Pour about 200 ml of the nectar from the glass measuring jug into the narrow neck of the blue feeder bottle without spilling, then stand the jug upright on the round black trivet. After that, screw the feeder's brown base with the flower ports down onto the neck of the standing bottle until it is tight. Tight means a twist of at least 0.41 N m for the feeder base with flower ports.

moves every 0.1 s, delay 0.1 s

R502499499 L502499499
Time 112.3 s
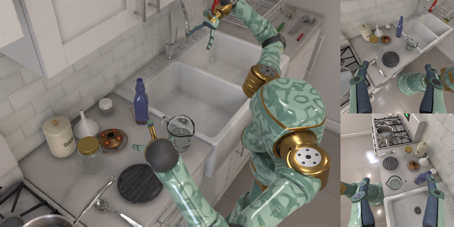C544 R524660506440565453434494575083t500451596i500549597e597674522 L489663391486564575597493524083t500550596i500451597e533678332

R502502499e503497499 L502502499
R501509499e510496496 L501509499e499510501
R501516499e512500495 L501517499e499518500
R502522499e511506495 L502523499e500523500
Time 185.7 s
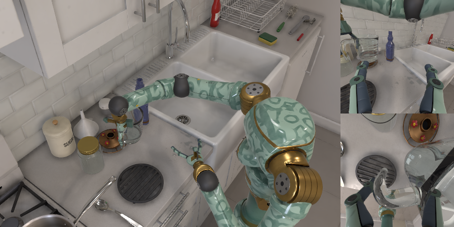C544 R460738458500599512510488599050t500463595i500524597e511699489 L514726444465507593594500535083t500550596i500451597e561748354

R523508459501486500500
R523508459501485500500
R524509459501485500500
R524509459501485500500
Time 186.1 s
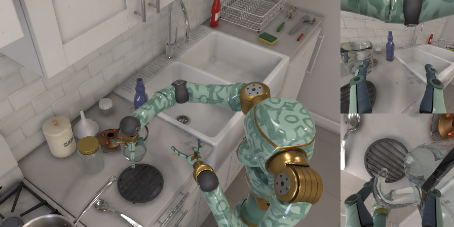C544 R468742442498599512490488599050t500463595i500524597e510702486 L514726444465507593594500535083t500550596i500451597e561748354

R524509460502485500500
R523510462502486500500
R517513472501490500500
R510517484501494500500
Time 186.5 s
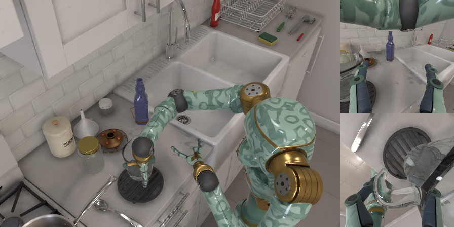C544 R478749424496599511468488594050t500463595i500524597e508707476 L514726444465507593594500535083t500550596i500451597e561748354

R505517493501497500500
R502514498
R501509501
R501505500
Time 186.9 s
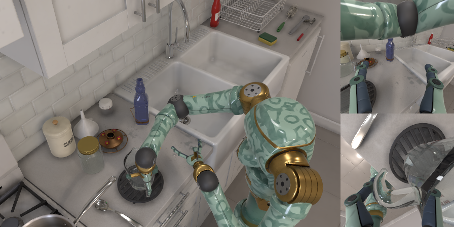C544 R479757423496599511465489593050t500463595i500524597e509710475 L514726444465507593594500535083t500550596i500451597e561748354

R501502500
R501500500502500501500
hold
hold
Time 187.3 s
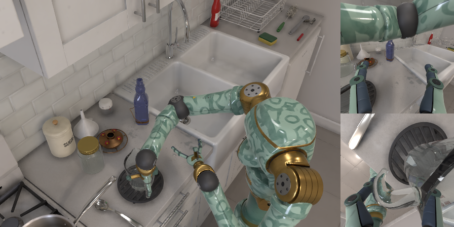C544 R479758423495599511466488593050t500463595i500524597e509710474 L514726444465507593594500535083t500550596i500451597e561748354

R501497500
hold
hold
hold
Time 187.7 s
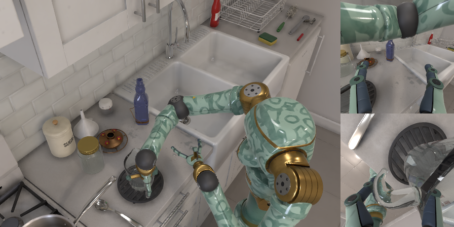C544 R479757423495599512466488593050t500463595i500524597e509710474 L514726444465507593594500535083t500550596i500451597e561747354

R502500500500500500500t500536492i500468484
Rt500506500i500494499
R501499500t500498500i500501500
Rt500495500i500502500
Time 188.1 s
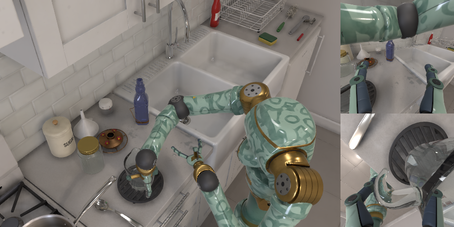C544 R479758423496599511466488593052t500463595i500527597e509710474 L514726444465507593594500535083t500550596i500451597e561747354

Rt500493500i500510500
Rt500493500i500514500
Rt500500501i500513499
Rt500504501i500509499
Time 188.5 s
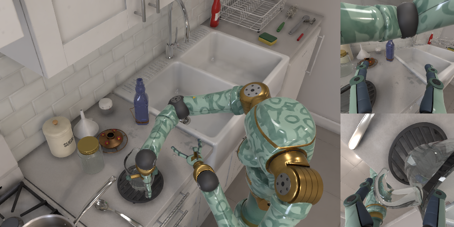C544 R479757423495599511466488593071t500455595i500538597e509710474 L514726444465507593594500535083t500550596i500451597e561747354

Rt500505501i500501500
Ri500497500
hold
hold
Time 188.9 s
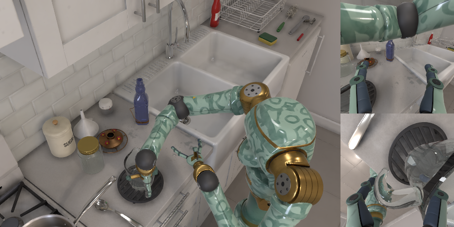C544 R479758423495599512466488593069t500460596i500540596e509710474 L514726444465507593594500535083t500550596i500451597e561747354

hold
hold
hold
hold
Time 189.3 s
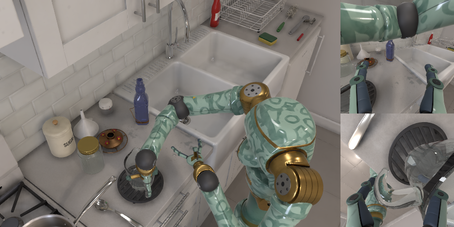C544 R479758423495599512466488593067t500461596i500539596e509710474 L514726444465507593594500535083t500550596i500451597e561747354

hold
R501499501
hold
hold
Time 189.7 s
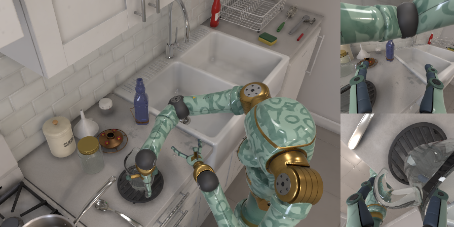C544 R479758423495599512466488593067t500461596i500539596e509710474 L514726444465507593594500535083t500550596i500451597e561747354

R501493499
R502486499
R503476497
R503469497
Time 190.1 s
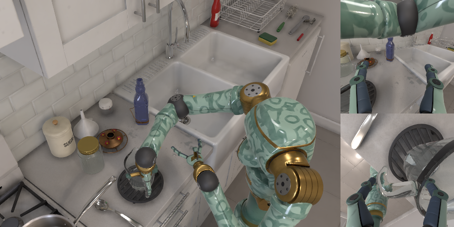C544 R479752422495599512466488593068t500461596i500539596e508708474 L514726444465507593594500535083t500550596i500451597e561747354

R502466499500503500500
R501466502500507498500e495481500
R499474508500512496500e496480503
R497483513500516495500e498482506
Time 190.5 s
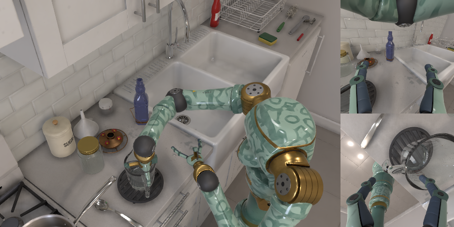C544 R479739423498599512472488595068t500461596i500539596e507702475 L514726444465507593594500535083t500550596i500451597e561748354

R497489515500518495500e500485508 L501499500
R497493515500518495500
R497494515500518494500
R496494516499518494500e502494508
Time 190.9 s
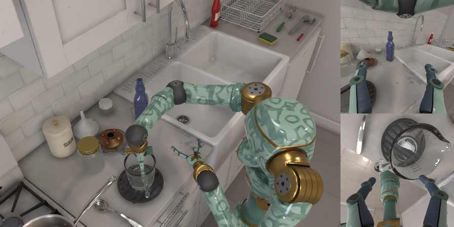C544 R477735430511599510502490599068t500461596i500539596e507696479 L514726444465507593594500535083t500550596i500451597e561747354

R496494516499518495500e502491509
R497494516499518495500
R497494516498518495500
R497495515498518495500
